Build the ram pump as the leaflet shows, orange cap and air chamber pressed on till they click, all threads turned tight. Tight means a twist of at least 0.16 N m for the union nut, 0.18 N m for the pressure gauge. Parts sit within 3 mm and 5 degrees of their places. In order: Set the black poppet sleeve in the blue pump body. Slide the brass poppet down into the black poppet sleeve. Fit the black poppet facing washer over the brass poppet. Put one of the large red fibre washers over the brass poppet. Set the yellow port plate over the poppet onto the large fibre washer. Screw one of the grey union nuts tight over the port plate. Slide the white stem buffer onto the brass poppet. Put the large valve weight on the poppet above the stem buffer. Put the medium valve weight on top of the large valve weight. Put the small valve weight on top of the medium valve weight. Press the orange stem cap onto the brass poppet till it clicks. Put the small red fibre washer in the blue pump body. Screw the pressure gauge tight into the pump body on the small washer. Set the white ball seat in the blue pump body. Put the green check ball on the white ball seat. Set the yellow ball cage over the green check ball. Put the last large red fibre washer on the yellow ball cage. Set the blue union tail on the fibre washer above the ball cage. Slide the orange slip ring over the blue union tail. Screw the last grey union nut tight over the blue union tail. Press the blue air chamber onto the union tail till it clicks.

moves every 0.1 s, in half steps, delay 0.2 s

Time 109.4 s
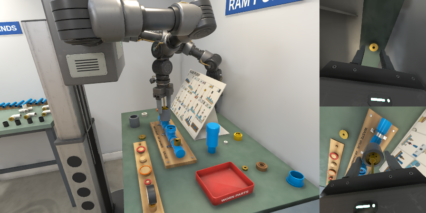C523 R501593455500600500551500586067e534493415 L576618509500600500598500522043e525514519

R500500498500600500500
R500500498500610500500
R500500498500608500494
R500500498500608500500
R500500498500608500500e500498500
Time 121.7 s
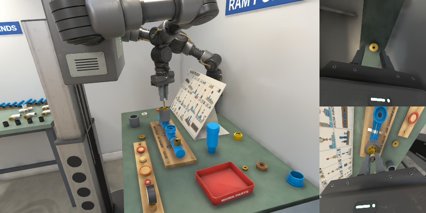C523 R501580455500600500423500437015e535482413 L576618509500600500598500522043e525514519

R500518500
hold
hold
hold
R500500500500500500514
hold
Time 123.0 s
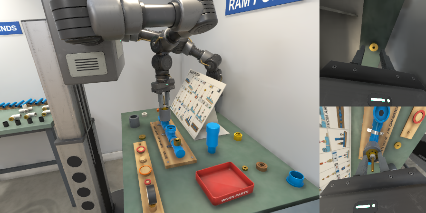C523 R501587455500600500423500437029e535489414 L576618509500600500598500522043e525514519

R499426492
R494428475500500500524
R487448451500502500500
R474486433
R460524425498504500500
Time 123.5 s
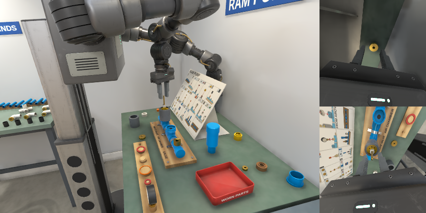C523 R500573453500600500423500437029e535477411 L576618509500600500598500522043e525514518

R446556435
R437576457500504500500
R434588482500504500500
R433592498500504500500
R437594510500504500500e460594559
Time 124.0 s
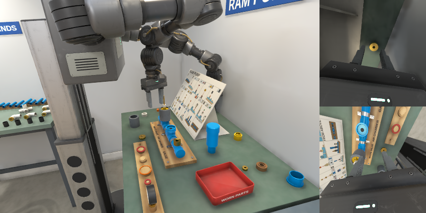C523 R489580437500600500421501439053e536485410 L576617509500600500598500522043e525514518

R442594519500504500500e457594549
R451594524e458606529
R461592524500502500500e466610505
R472580518e472598490
R485558508500502500500e483578478
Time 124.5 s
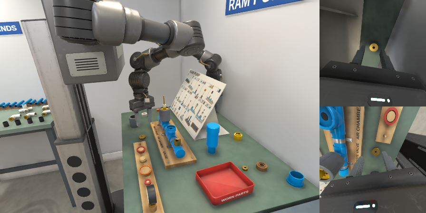C523 R474605440500600500419500442053e526511423 L576617509500600500598500522043e525514519

R494534503e490552477
R498516500
hold
hold
hold
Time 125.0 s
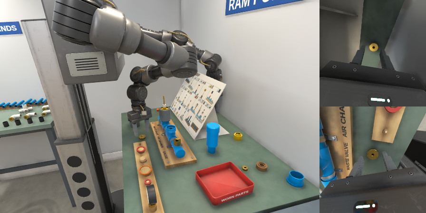C523 R470618443500600500418500443053e522528420 L576617509500600500598500522043e525514518

R500512500
R500524500
R500528500
R500522500
R500514500
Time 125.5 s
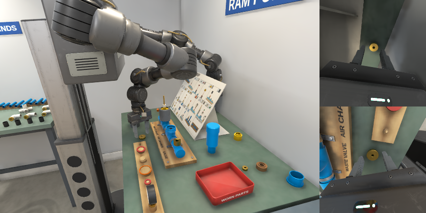C523 R470621443500600500418500443053e521530419 L576618509500600500598500522043e525514518

hold
hold
R500500500500500500479
hold
hold
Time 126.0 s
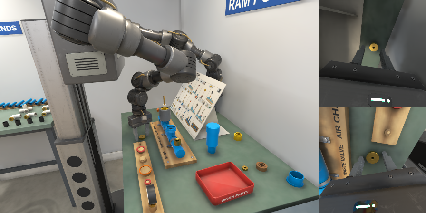C523 R470624443500600500418500443053e521533418 L576618509500600500598500522043e525514518

hold
R500496500
R500480500
R500460500500500500496
R502434502
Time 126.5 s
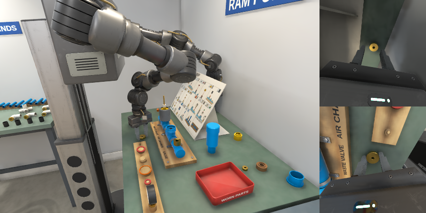C523 R470623443500600500418500443035e521532418 L576618509500600500598500522043e525514518

R505414503e516432526
R513400508e521406529
R524396513e523396521
R535400517e526388508
R541404520e524372500
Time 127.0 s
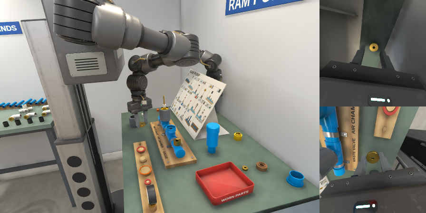C523 R472603444500600500418500443035e524518423 L576618509500600500598500522043e525514519

R548406525e523378488
R553410528e520394475
R557414532e516392469
R561418531e509398468
R561428531e511422464
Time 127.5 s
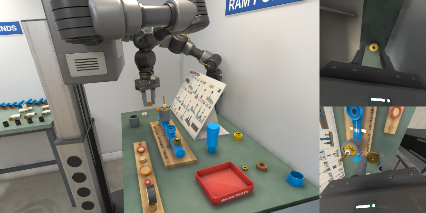C523 R484579450500600500418500443035e530489421 L576618509500600500598500522043e525514519

R557440530e506448471
R544464524500502500500
R530484514
R513496506
R504500501
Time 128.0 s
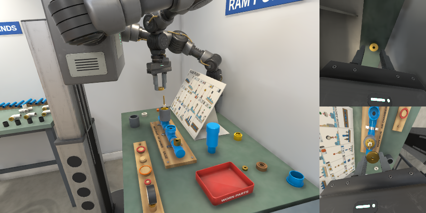C523 R498564457500600500418499443035e532471414 L576618509500600500598500522043e525514519

hold
hold
hold
R503506493
R506514489
R508522487
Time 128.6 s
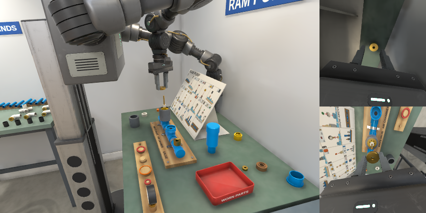C523 R499564457500600500418500443035e532470413 L576618509500600500598500522043e525514519

R508526487
R505522491
R502516498
R500514500
R498516500
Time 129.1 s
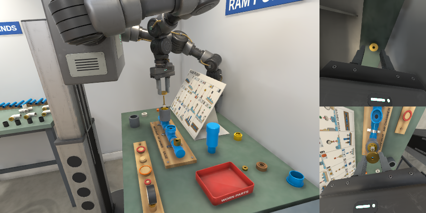C523 R501570455500600500418500443035e534475412 L576618509500600500598500522043e525514519

R498520500
R500526500
R502538500
R500548500
R500542500
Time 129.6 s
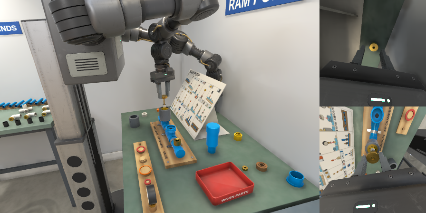C523 R501576455500600500418500443035e535479412 L576618509500600500598500522043e525514519

R500528500
R500514498
hold
hold
hold
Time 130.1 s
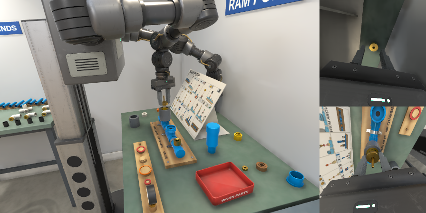C523 R501584455500600500418500443035e535486413 L576618509500600500598500522043e525514519

R500500500500500500514 L500512500
L500526502
L498530500
R500496500 L500524500502500498480
R502486498 L500514500
R505478493500500500488
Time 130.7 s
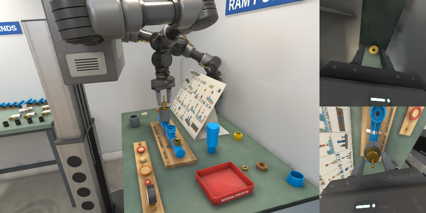C523 R501584455500600500418500443049e535486413 L576622509500600500598501522043e524518516

R523476476500498500500e515472467
R542482457500494500500e522474446
R561488438500490500500e531480423
R570494427500486500500e533484408 L500496498
R575496422500484500500e528484403 L500480498
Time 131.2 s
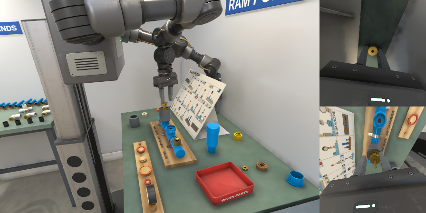C523 R505579450500600500419500442037e537481407 L576623509501600500598499522027e524519515

R575500422500482500500 L500462500
R575500424500480500500 L500434500
R575504424500480500500 L498416500
R577508422500480500500 L498406500e506422540
R575512422500480500500 L500406500
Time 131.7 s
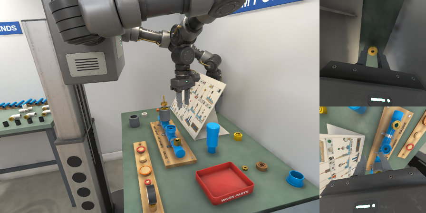C523 R524578431500600500428500430037e544478382 L576616509501600501598499522027e525513520

R575514424500480498500 L500406498
R573518424500478498500 L500406500
R573522424500478500500e492504436 L500406500
R574528426500478500500 L498406502
R572534428500478500500 L498406498
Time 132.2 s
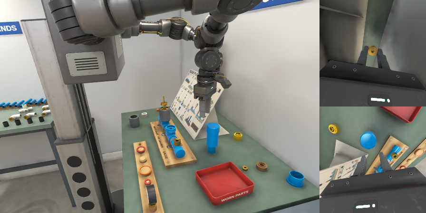C523 R544582411500600500442500418037e544479359 L576592509501600501598499522027e525494529

R570540429500480498500 L497402496e493428505
R566550431500480498500e494546460 L488398490498502502500
R563558434500480498500 L473396482500506502500
R554572443500480500500e494566477 L454408466500508502500e476420516
R548578454500482498500e497570490 L438422453500510500500e478424513
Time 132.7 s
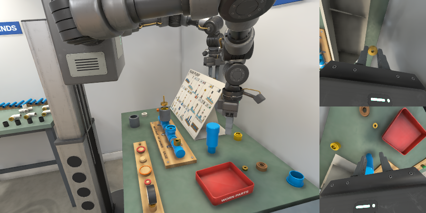C523 R562591392500600500458500409037e542485347 L576567508501600500598499521027e523477533

R533586465500486498500 L423446443500510500500e477436512
R521588477500488498500 L415464436498510502500e479450507
R511568490 L411480435498510502500e486464500
R504546497 L409492433498512502500
R502522502 L409502431500512500500
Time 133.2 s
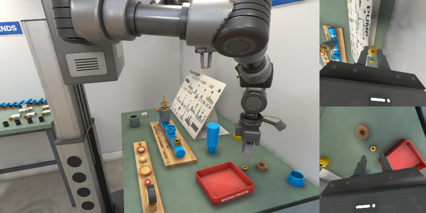C523 R573612380500600500472500404037e541502346 L559549496501600501599499513027e517460536

L408510429500512502500
L408516429498512502500
L411520431498510502500e516500461
L411524431500510500500e522504446
L411526433500510500500e525510438
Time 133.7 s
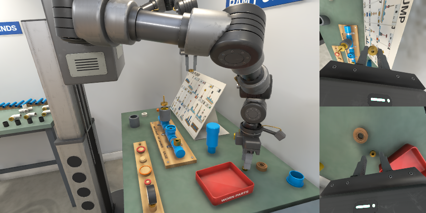C523 R573618380500600500473500404037e541506347 L536549479501600501600499503027e518458533

L411530433498510502500e526518429
L413532434498510502500
L420536437500508500500
L427536444500508500500
L445532458
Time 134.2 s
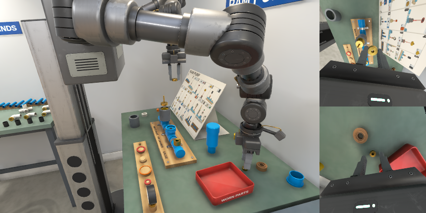C523 R573618380500600500473500404037e541506347 L513557462500600500600500494027e523460516

L466524475
R498500502 L484514490
hold
hold
hold
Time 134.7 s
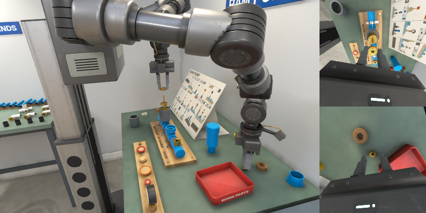C523 R573618380500600500473500404037e541506347 L501564453500600500600500491027e527466500

hold
L500500498
R500502500e499498504 L500502500e501498496
Re499496508 Le505496495
Re498494512 Le507498495
